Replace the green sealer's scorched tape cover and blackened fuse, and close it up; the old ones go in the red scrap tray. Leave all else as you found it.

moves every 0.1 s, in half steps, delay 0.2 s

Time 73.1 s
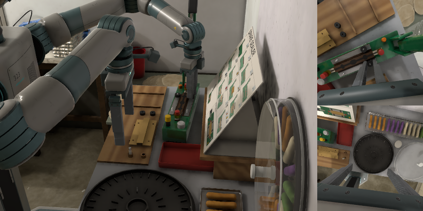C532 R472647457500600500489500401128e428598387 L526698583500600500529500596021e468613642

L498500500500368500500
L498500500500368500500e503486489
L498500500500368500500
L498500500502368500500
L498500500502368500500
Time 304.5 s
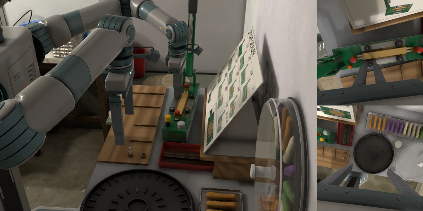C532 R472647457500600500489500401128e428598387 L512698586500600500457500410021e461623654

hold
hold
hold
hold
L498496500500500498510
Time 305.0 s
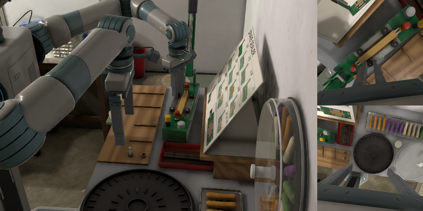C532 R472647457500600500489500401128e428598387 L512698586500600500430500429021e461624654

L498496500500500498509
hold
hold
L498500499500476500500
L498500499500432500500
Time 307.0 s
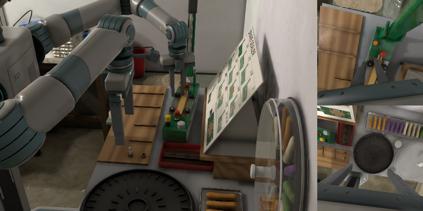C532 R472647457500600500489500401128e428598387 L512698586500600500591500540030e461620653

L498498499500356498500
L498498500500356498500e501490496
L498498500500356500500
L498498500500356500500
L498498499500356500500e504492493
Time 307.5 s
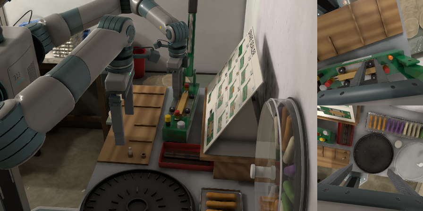C532 R472647457500600500489500401128e428598387 L512698586500600500512500599030e461618653

L498498500500356500500
L498498500500356498500e502486493
L498498500500356498500
L498498499500356500500
L498498499500356500500
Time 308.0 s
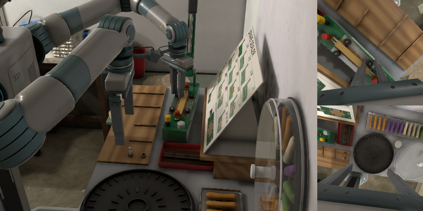C532 R472647457500600500489500401128e428598387 L512699586500600500421500561030e461616652

L498498500500356500500e502486493
L498498500500380500500
L498496500500424500500
hold
hold
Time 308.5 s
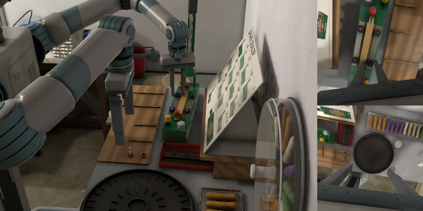C532 R472647457500600500489500401128e428598387 L512698586500600500403500476030e461613652

L498498500500498500500
hold
L498498500500500500484
hold
hold
L498498500
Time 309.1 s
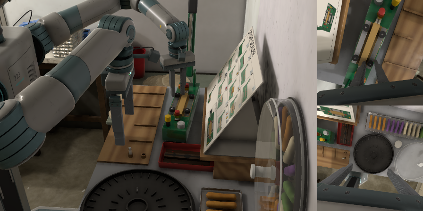C532 R472647457500600500489500401128e428598387 L512698586500600500404500471021e461613652

L498498500500506500500
L498498500500544500492
L498498500500588500500
L498498500500620500500
L498498500500634500500e502514501
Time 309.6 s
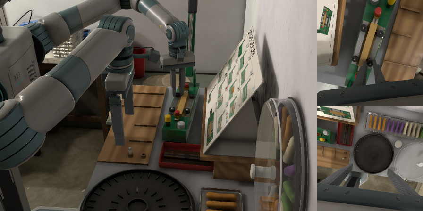C532 R472647457500600500489500401128e428598387 L512698586500600500400500491020e461614652

L498498500500638500500
L498498500500640500500e502508500
L498498500500640500500
L498498500500640500500
L498498500500640500500e504512499
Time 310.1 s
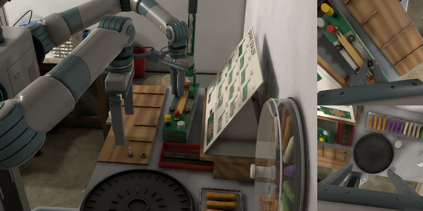C532 R472647457500600500489500401128e428598387 L512698586500600500437500577020e461616652

L498498500500640500500
L498498500500640500500
L498498500500640500500e503506497
L498498500500640500500
L498498500500640500500
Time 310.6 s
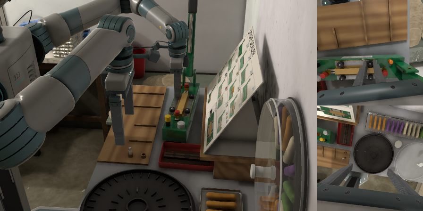C532 R472647457500600500489500401128e428598387 L512698586500600500531500595020e461619653

L498498500500640500500
L498498500500640500500e503506497
L498498500502640500500
L498498500502640500500
L498498500502640500500
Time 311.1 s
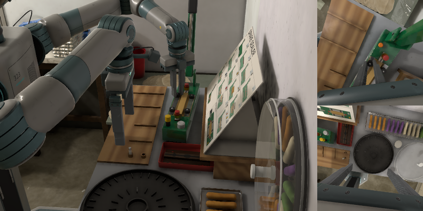C532 R472647457500600500489500401128e428598387 L512698586500600500597500525020e461620653

L498498500500640500500e503508497
L498498500500640500500
L498498500500640500500
L498498500500640500500
L498498499500634500500e503504497
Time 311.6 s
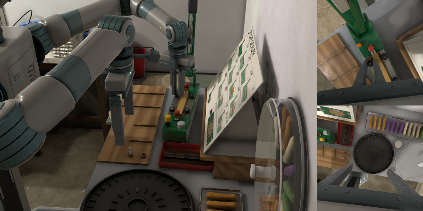C532 R472647457500600500489500401128e428598387 L512698586500600500573500432020e461622654

L498498499500598500500
L496498499500556500500
hold
hold
L498498500500506500500
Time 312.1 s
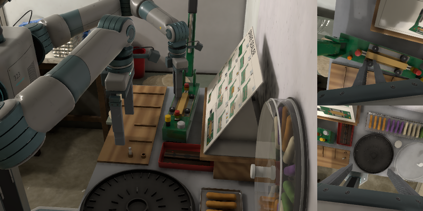C532 R472647457500600500489500401128e428598387 L512698586500600500522500402021e461622654

hold
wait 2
L498498500500548500500
L498498500500584500500
L498498499500582500500
hold
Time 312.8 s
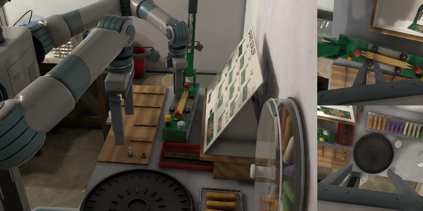C532 R472647457500600500489500401128e428598387 L512698586500600500510500400021e461623654

hold
hold
hold
hold
hold
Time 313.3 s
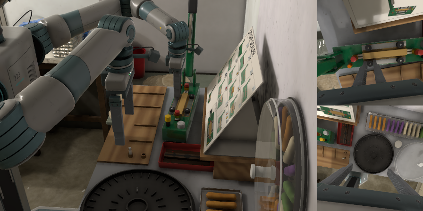C532 R472647457500600500489500401128e428598387 L512698586500600500481500402021e461623654

R509508529500502500460 L498498500500502500510
R520520561500504498460 L498496500500502500509
R532532595500504498460 L498490500
R539540612500504500460e582498580 L498482499
R543542621500504500460e585498590 L495476489500502498500
R544542623502504500482e582500597 L492476475500504498500
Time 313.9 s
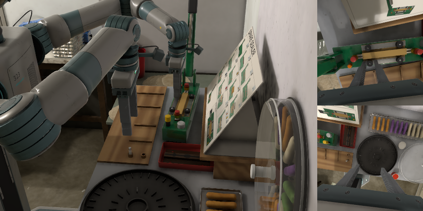C532 R477651470500600499487499401049e438597396 L512697586500600500480500402030e461623654

R542542624502506500500 L489484464500506500500
R543542621 L488496460500506500500
R543544621501506498500 L490502469
R543544621e565516611
R544544623501504498500e560518615
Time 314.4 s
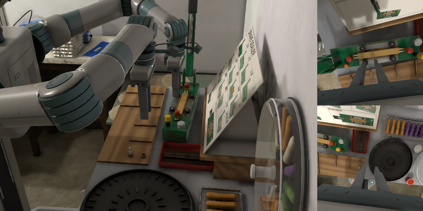C532 R487661495499600500484499401031e454598417 L511695580500600500477500403030e464621651

R544542623501504498500e555520618
R544542623501506498500e550524622
R543546619e545532621
R541558613502506500500e540540618
R536572602
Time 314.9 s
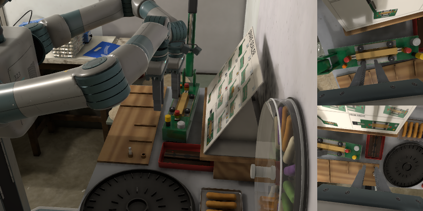C532 R496670521500600499480499402031e466602442 L511695579500600500477500403030e464622650

R527582574501504498500
R516582546501504498500
R507558521
hold
hold
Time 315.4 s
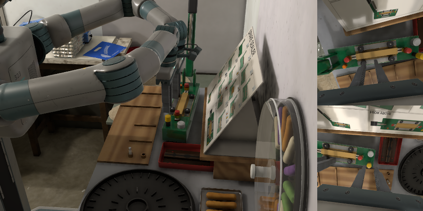C532 R502686536500600500477500403031e471611457 L511695579500600500477500403030e464621650

hold
hold
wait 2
R497498497
R497498495 L497496497
hold
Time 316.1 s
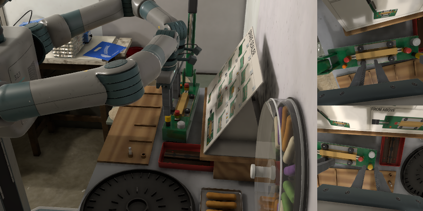C532 R502687536500600500477500403031e471612457 L511695579500600500477500403030e464621650

hold
L497498497
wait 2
R498510499 L498500499500500500470
R498522500 L498504499
R498532500 L498514499
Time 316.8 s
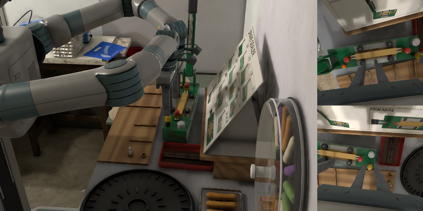C532 R502687536500600500477500403031e471612457 L511695579500600500477500403030e464621650

R498534500 L500524498
R500528498 L498526499
R498520499 L497524497e506506492
L498514499e503500495
Le503498495
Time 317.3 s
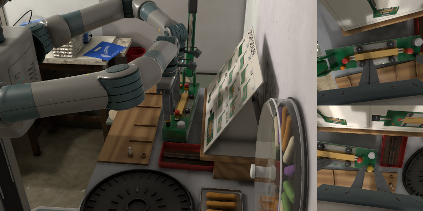C532 R502693536500600500477500403031e472616457 L511699579500600500477500403000e464623650

hold
hold
hold
R500500498500500500478 L498508499
L498512499
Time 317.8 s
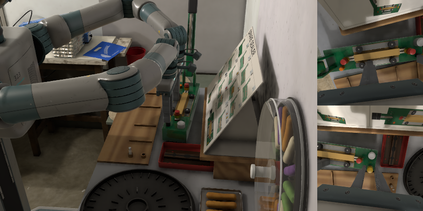C532 R502694536500600500477500403031e472617457 L511700579500600499477500403000e464623650

L498518499
R497498497 L498522499
R498492499
R498486499
R498480499
R498476499 L498522499
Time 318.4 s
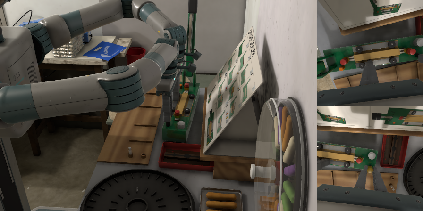C532 R502694536500600500477500403020e472617457 L511700579500600499477500403000e464623650

hold
hold
hold
R501500498
hold
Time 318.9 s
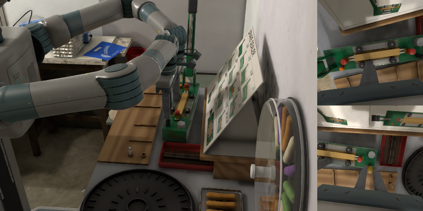C532 R501691536500600500477500403020e471615457 L511700579501600500477500403000e464623650

hold
hold
hold
R502500500
hold
R502500500
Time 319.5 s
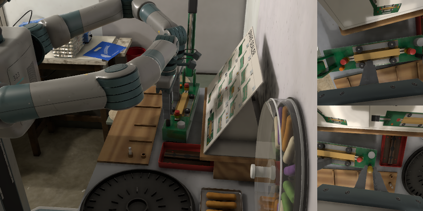C532 R502691536500600500477500403020e471615457 L511700579500600500477500403000e464623650

hold
hold
R500466498 L498506499
R496436493e491458496 L497488497
R484412469 L497456495
R466412440 L494424485500500500522
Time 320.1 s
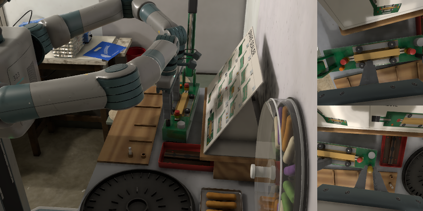C532 R502689536500600500477500403020e471613457 L511700579500600500477500403000e464623650

R446434411 L485418450
R437460390 L477436411
R433484381 L471466379
R434492379 L471486363e555480401
R432494379 L468496359
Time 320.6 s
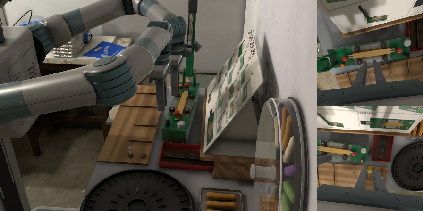C532 R494675522501600500477501403020e465604438 L509688570500600500477500403022e468617642

R432492379e448496383 L467498362
R430494378e439496383 L468500374
R430494380 L472504391
R430494380 L482504428
R432494379
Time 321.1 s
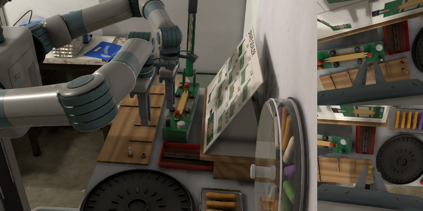C532 R481674497501600501477501403020e454603413 L503688543500600500477500403022e478614621

R433494381
R433492383e409518395
R431492383e400514400
R431492381
R431492381
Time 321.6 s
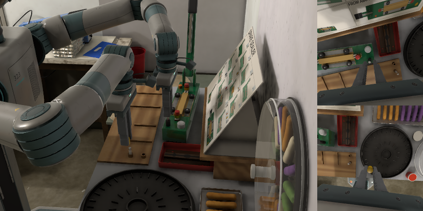C532 R467673472501600501477501403020e435606390 L501688536500600500477500403022e479614618

R433492383
R437494390
R445494407e398528439
R463496437
hold
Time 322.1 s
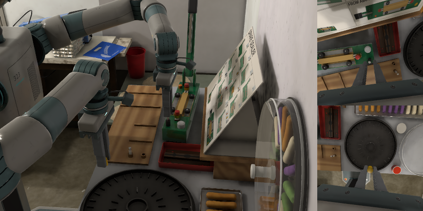C532 R454671447501600501477501403020e411612372 L501688536500600500477500403022e479614618

hold
hold
R499498502
hold
hold
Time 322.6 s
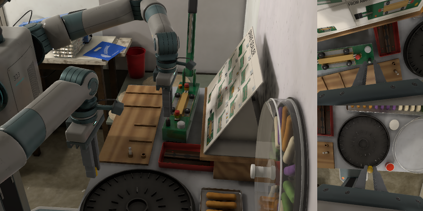C532 R451671441500600500477500403020e407613369 L502688536500600500477500403022e479614618

hold
R497496505 L497498505
hold
R495496505
hold
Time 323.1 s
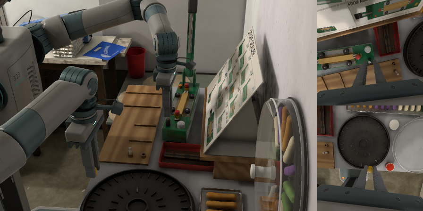C532 R451671442500600500477500403020e407613369 L501688536500600500477500403022e479614618

R497498503
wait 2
L499516502
L501530504
L499534504
L499526502
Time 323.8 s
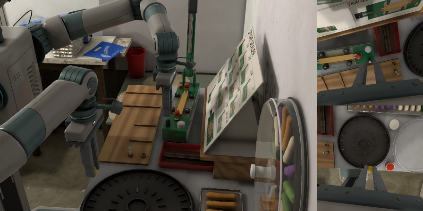C532 R450671442500600500477500403020e407613369 L501689536500600500477500403022e480615618

hold
L498506500
hold
hold
L499498502
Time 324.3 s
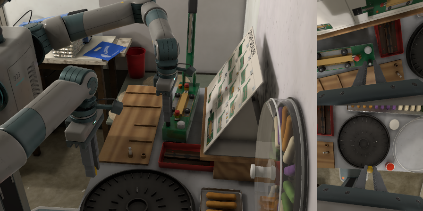C532 R450671442500600500477500403020e407613369 L502694536500600500477500403022e480617618

hold
hold
L499498502500500498496
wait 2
L499498502500500500496
hold
L499498502500500500496
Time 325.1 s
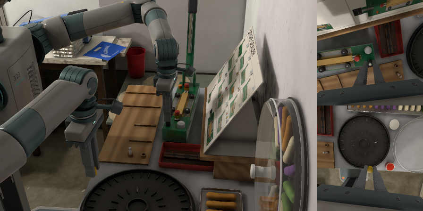C532 R450671442500600500477500403020e407613369 L502694536500600500477500403014e480617618

hold
L496498501500500500497
hold
hold
hold
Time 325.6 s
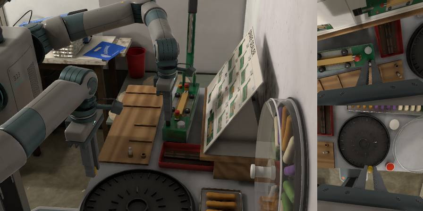C532 R450671442500600500477500403020e407613369 L502694536500600500477500403008e480617618

L499492502
L499482502
L499464502
L500450498e496470493
L506446474
L514448443500500498500
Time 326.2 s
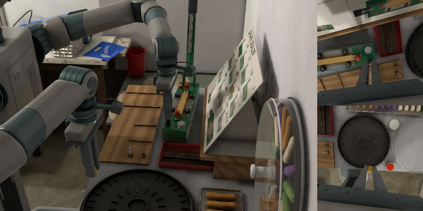C532 R450671442500600500477500403020e407613369 L502690536500600500477500403008e479615618

L526466407499500488500
L537480379496500476500
L542494365494500467500
L544506365492502461500e513492387
L537540387492502459500
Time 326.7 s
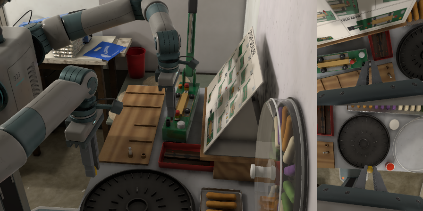C532 R450671442500600500477500403020e407613369 L507683520507600499477501403008e482610601

L532574415492500459500
L523596451492500461500
L515594478493500463500
L507566494493502473500
L500534498
